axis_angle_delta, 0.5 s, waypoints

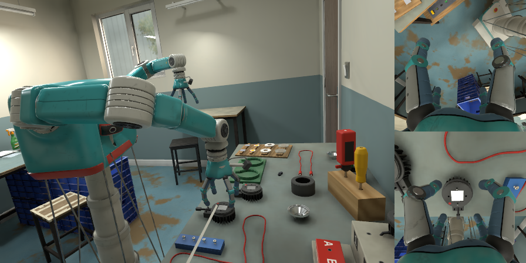R 491 -165 76, 0 -2 -100, -86 -50 0, 88, tips 0 -51 123, 51 0 123, 0 51 123, -51 0 123. L 314 396 319, 0 0 -100, 0 -100 0, 126, tips 0 73 123, 73 0 123, 0 -73 123, -73 0 123. Base. Camera 531 -855 453, -13 97 -23, 99 10 -13

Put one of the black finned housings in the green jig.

right position: -0.3 0.8 -2.3; rotation: 0.71 0.71 0.00 0.5; gripper: 8.9; thumb: 0.0 0.0 0.0; index: 0.0 0.0 0.0; middle: 0.0 0.0 0.0; ring: 0.0 0.0 0.0
left position: 0.0 0.0 0.0
